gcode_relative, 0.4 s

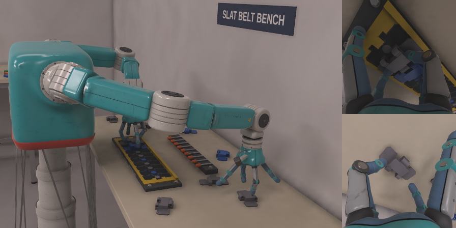R 531 -466 49, 0 0 -100, 21 98 0, 62, tips 0 -38 123, 94 0 111, 0 37 123, -94 0 111. L 315 51 34, 0 0 -100, 100 -1 0, 37, tips 0 23 122, 77 0 121, 0 -28 122, -76 0 121. Base. Camera -88 -1376 586, 35 89 -29, 93 -36 3

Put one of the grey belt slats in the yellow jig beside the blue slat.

T1 G91 G1 X0.0 Y0.0 Z0.0 A0.0 B0.0 C0.0 S61.8
T2 G91 G1 X-0.1 Y-8.6 Z-3.5 A0.0 B0.0 C0.0 S22.6
